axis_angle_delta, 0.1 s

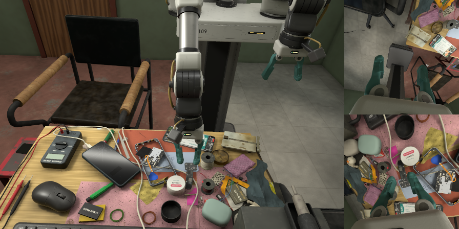R 635 -167 833, 34 5 -94, -11 -99 -9, 24. L 468 80 991, 0 0 -100, 0 -100 0, 72. Camera 1057 -209 1310, -78 -1 -62, -3 100 2

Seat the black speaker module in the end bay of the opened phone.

right position: 0.6 0.5 -2.1; rotation: 0.00 -0.93 -0.36 1.1
left position: 0.0 0.0 0.0
